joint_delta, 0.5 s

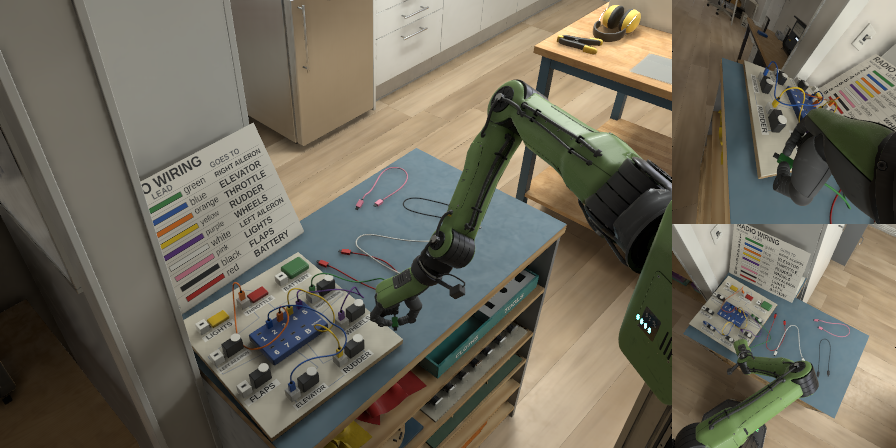R joints -52 85 121 -37 95, 345 -393 928, 2 1 -100, 98 -20 2, 2, tips 17 34 106, 19 58 108, 7 44 65, -10 42 58. Torso joints 815. Base. Camera 638 396 1941, -17 -73 -66, -96 26 -4

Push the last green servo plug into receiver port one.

R510453435629485498t500503499i500497499m500500500r500500500 B500500500
